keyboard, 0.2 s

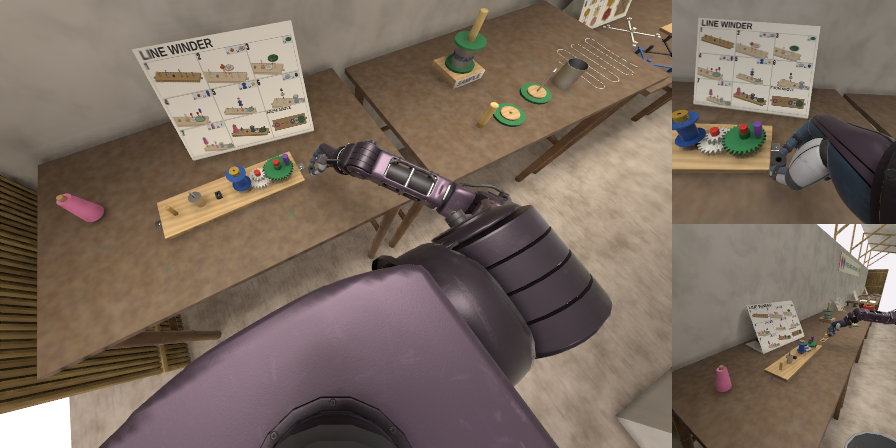R -65 530 404, -58 81 -7, -12 0 99, 6, tips 13 27 104, 13 53 105, 5 38 53, -8 35 47, -18 35 43. Base. Head -30 66. Camera 632, 0 91 41, 100 0 0

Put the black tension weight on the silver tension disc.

> a44 r16 s8 q3 x6
